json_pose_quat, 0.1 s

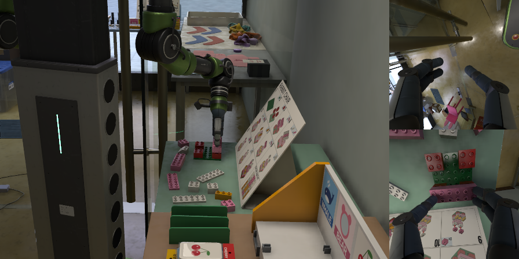R 267 -336 827, 1 0 -100, 98 21 1, 67, tips 0 -41 145, 12 43 147, -12 43 146. L 336 167 957, 52 -11 -85, -83 18 -53, 41, tips 0 29 145, 12 -28 147, -12 -28 147. Base. Camera -1147 -645 1436, 89 25 -37, 27 -96 2
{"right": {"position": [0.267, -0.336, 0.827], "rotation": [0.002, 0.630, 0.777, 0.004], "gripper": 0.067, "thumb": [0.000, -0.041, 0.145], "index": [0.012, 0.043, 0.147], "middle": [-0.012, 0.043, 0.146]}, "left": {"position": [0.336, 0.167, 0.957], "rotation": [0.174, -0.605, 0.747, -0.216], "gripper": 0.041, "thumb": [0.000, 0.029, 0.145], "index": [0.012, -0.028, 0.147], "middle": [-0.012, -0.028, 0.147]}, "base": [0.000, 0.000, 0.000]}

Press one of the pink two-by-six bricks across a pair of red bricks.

{"right": {"position": [0.269, -0.337, 0.825], "gripper": 0.052, "thumb": [0.000, -0.019, 0.141], "index": [0.012, 0.025, 0.144], "middle": [-0.012, 0.025, 0.144]}, "left": {"rotation": [0.174, -0.605, 0.746, -0.216], "thumb": [0.000, 0.029, 0.146], "index": [0.012, -0.029, 0.146], "middle": [-0.012, -0.029, 0.146]}, "base": [0.000, 0.000, -0.001]}
